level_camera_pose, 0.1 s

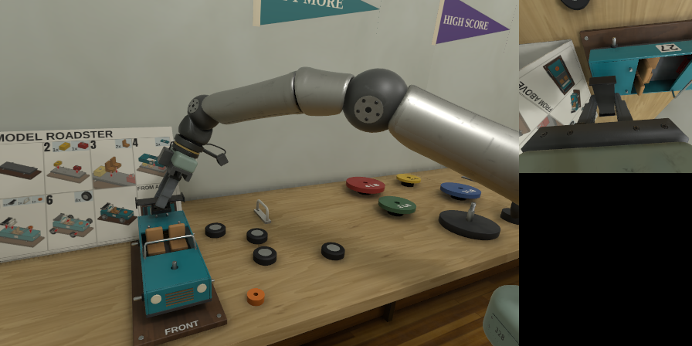R -219 277 633, -44 88 -19, 40 0 -92, 31. Base. Camera 1250, 1 31 95, 100 -3 0
R445569408456588481540500408031 B500500500

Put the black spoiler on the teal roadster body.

R445570408456588481539500408023
